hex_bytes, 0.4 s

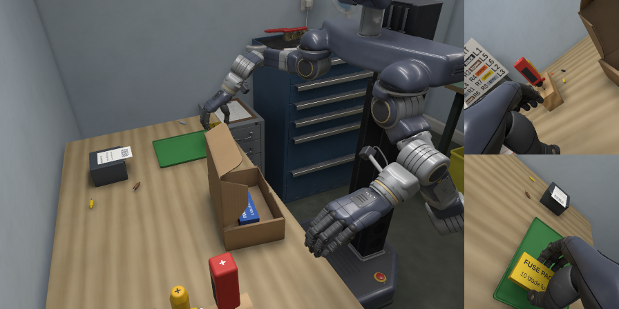R -88 583 1098, 0 100 0, -96 0 -30, 44, tips 15 17 124, 22 76 126, 4 76 125, -13 76 122, -28 71 109. L 168 528 472, -32 94 -11, 89 34 32, 75, tips 15 -2 124, 21 -92 125, 4 -92 125, -12 -93 122, -27 -94 108. Base. Camera 1480, -3 54 84, 100 6 0

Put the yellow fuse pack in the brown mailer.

C766D67627F980182CB227FF7EB80C80080080080080080080080080080080080080080080080080080039A800800800800800800800800800800800800800800800800800800
